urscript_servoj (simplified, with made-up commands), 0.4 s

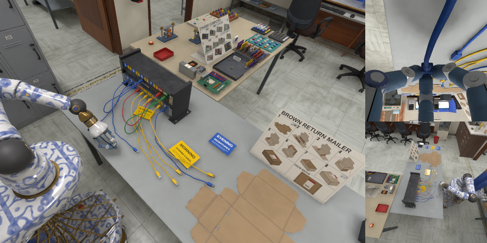R joints -87 78 -68 134 61 35 -5, 377 -11 76, 15 -63 -76, 93 -18 32, 6, tips 0 -13 145, 12 8 145, -4 2 145. Torso joints 588. Base. Camera 167 -582 944, 52 38 -77, 67 -74 8
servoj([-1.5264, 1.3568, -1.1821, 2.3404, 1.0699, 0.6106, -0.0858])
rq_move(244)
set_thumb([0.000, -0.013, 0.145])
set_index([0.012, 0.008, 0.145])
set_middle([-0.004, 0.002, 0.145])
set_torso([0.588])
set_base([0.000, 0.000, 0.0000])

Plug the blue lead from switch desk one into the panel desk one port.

servoj([-1.6431, 1.3266, -1.2850, 2.2243, 0.9598, 0.6204, -0.1638])
rq_move(254)
set_thumb([0.001, -0.003, 0.140])
set_index([0.000, -0.003, 0.137])
set_middle([0.004, -0.003, 0.139])
